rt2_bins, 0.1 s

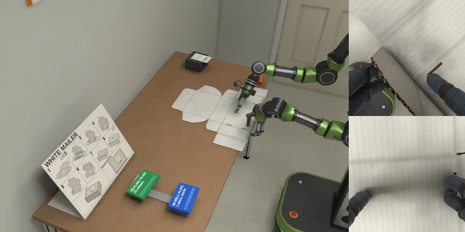R 591 -58 801, 27 -3 -96, 1 -100 4, 89, tips 0 -54 145, 12 53 147, -12 51 146. L 474 149 826, 24 0 -97, 69 -71 17, 46, tips 0 33 145, 12 -31 147, -12 -31 146. Base. Camera 285 1591 2063, 30 -71 -63, -92 -39 0

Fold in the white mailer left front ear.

0 128 128 128 128 128 128 71 128 128 128 128 128 128 128 128 128 138 124 127 131 131 114 162 128 128 128 128 128 128 128 128 128 128 128 128
